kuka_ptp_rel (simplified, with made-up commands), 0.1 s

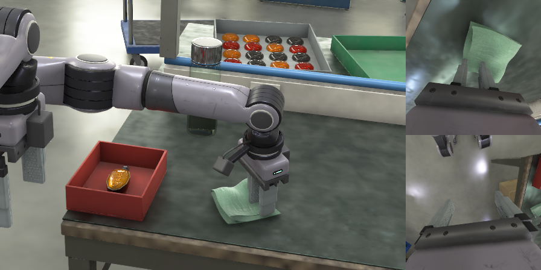R joints 111 3 -81 91 -69 99 -89, 339 37 978, 0 0 -100, 0 100 0, 94. L joints 84 24 -82 25 71 -85 38, 628 412 780, 6 19 -98, -60 79 12, 28. Torso joints 243. Camera 668 -635 1441, -13 88 -45, 98 18 6

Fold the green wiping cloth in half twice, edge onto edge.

L: PTP_REL {A1 0.01, A2 0.25, A3 0.18, A4 -0.01, A5 0.18, A6 -0.12, A7 -0.33}
L: GRIP(31.1)
